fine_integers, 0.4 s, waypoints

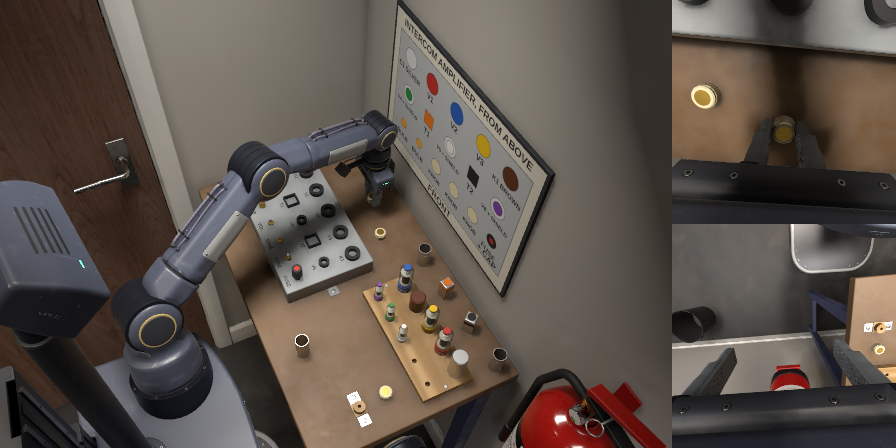R 330 -300 222, 0 0 -100, -3 100 0, 110. L 628 406 37, 0 0 -100, -3 100 0, 26. Camera 166 -464 1224, 23 56 -80, 92 -39 0
32992,-29977,22179,-432,31368,62,11000,62804,40579,3688,-415,31392,0,2581

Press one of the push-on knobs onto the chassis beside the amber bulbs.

32948,-29975,22198,-434,31365,75,11000,53871,41048,9770,-425,31395,-5,116
